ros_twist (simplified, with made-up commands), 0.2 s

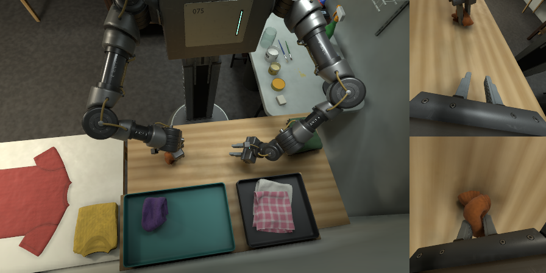R 401 -209 819, 1 -3 -100, -91 -42 0, 21. L 440 67 883, -33 -61 -72, -88 47 0, 30. Base. Camera 734 -165 1831, -37 11 -92, 16 99 5

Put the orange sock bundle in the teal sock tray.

right_twist: {linear: {x: 0.002, y: 0.006, z: 0.087}, angular: {x: -0.07, y: -0.03, z: 0.09}}
right_gripper: {position: 0.020}
left_twist: {linear: {x: 0.000, y: 0.000, z: 0.000}, angular: {x: 0.00, y: 0.00, z: 0.00}}
left_gripper: {position: 0.030}
cmd_vel: {linear: {x: 0.000, y: 0.000}, angular: {z: 0.00}}
